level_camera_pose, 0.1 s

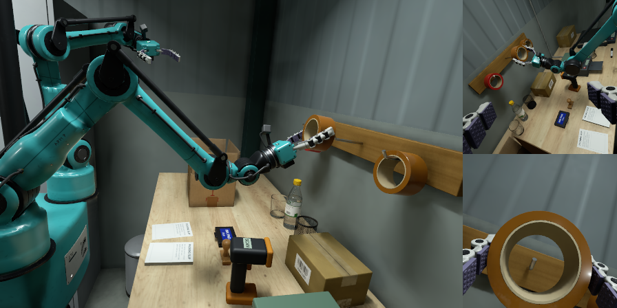R 274 101 748, 84 -49 23, 18 -15 -97, 103. L -268 -85 1058, 70 36 -62, -70 19 -69, 116. Camera 559, 2 25 97, 100 -8 0
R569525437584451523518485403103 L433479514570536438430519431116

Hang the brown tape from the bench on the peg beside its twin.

R573527438584451523518485403093
